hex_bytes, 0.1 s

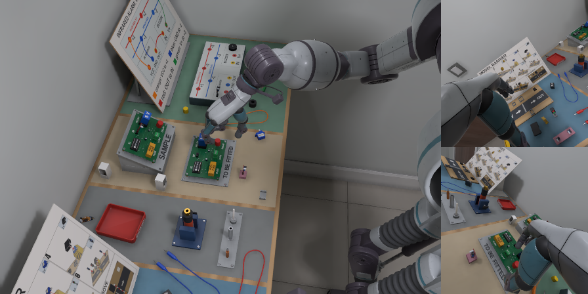R 8 1017 877, -2 100 -2, -93 -3 -36, 42, tips 22 14 151, 22 98 147, 9 54 93. L -21 834 209, 0 100 0, 97 0 -23, 119, tips 21 13 152, 30 -130 154, 6 -130 154. Base. Camera 1091, 0 77 64, 100 0 0

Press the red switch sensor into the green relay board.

8367E88037FB7FB85DBEF80780F7E88087D37EE800800800800800800800800800000800800800800800800800800800800800800
